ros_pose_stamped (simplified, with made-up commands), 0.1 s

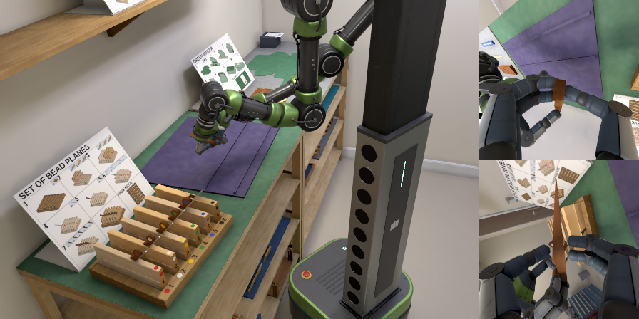R 306 514 212, -13 90 -41, -4 -41 -91, 24, tips 0 -21 129, 12 20 130, -12 19 130. L 252 499 215, 41 -39 -82, -7 89 -45, 8, tips 0 13 128, 12 -12 130, -12 -11 130. Base. Camera -836 1117 972, 69 -46 -55, -59 -80 -8
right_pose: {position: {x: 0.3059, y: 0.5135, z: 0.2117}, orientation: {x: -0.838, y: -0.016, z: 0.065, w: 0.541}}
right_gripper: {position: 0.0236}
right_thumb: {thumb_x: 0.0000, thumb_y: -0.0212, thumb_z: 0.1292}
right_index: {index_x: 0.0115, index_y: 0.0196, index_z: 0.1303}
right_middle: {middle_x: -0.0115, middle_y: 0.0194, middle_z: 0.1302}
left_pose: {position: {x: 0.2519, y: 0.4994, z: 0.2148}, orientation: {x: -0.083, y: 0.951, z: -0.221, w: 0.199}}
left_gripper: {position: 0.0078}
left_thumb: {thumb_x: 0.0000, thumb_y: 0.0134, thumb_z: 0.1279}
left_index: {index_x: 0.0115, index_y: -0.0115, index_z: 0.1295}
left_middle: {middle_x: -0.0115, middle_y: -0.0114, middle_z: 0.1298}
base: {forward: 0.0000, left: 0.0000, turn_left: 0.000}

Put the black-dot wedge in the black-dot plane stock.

right_pose: {position: {x: 0.3101, y: 0.4916, z: 0.2195}, orientation: {x: -0.839, y: -0.019, z: 0.065, w: 0.540}}
right_gripper: {position: 0.0241}
right_thumb: {thumb_x: 0.0000, thumb_y: -0.0215, thumb_z: 0.1293}
right_index: {index_x: 0.0115, index_y: 0.0197, index_z: 0.1296}
right_middle: {middle_x: -0.0115, middle_y: 0.0196, middle_z: 0.1301}
left_pose: {position: {x: 0.2426, y: 0.5160, z: 0.2121}, orientation: {x: -0.089, y: 0.956, z: -0.215, w: 0.179}}
left_gripper: {position: 0.0000}
left_thumb: {thumb_x: 0.0000, thumb_y: 0.0018, thumb_z: 0.1213}
left_index: {index_x: 0.0115, index_y: -0.0031, index_z: 0.1253}
left_middle: {middle_x: -0.0115, middle_y: -0.0022, middle_z: 0.1248}
base: {forward: -0.0001, left: 0.0000, turn_left: 0.000}
